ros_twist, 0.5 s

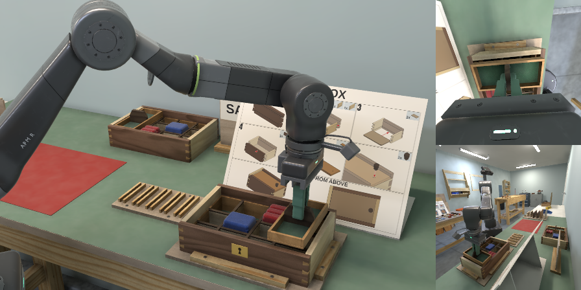R 706 -126 950, -4 -4 -100, -71 -70 6, 9. Base. Camera 284 -919 1504, 28 86 -42, 95 -32 -2

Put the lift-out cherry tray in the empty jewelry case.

twist: {linear: {x: 0.000, y: -0.006, z: -0.032}, angular: {x: 0.09, y: -0.08, z: 0.00}}
gripper: {position: 0.000}
cmd_vel: {linear: {x: 0.000, y: 0.000}, angular: {z: 0.000}}
